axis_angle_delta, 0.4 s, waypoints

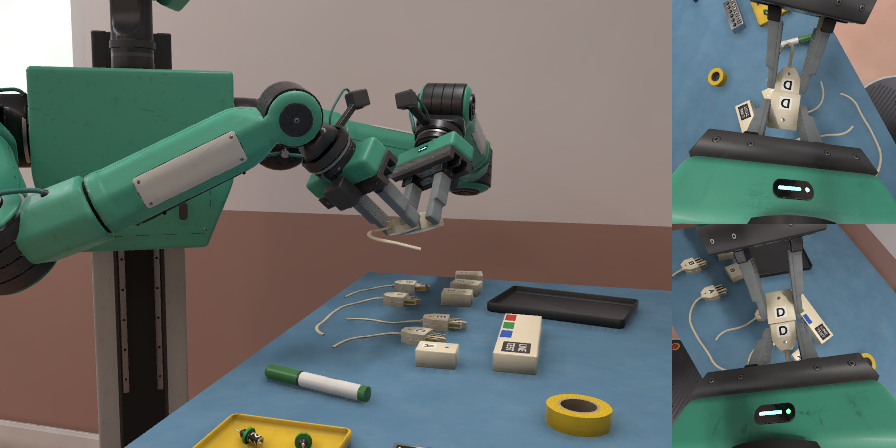R 470 333 172, -13 73 -67, 83 45 34, 34. L 449 372 171, 52 -41 -75, -83 -44 -34, 40. Camera 1339 -6 288, -95 28 -13, 28 96 0

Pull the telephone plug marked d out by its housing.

right position: 0.5 -0.9 0.0; rotation: 0.67 -0.74 0.04 0.2; gripper: 2.4
left position: 0.0 0.0 0.0; rotation: 0.18 -0.98 -0.08 0.1; gripper: 3.0
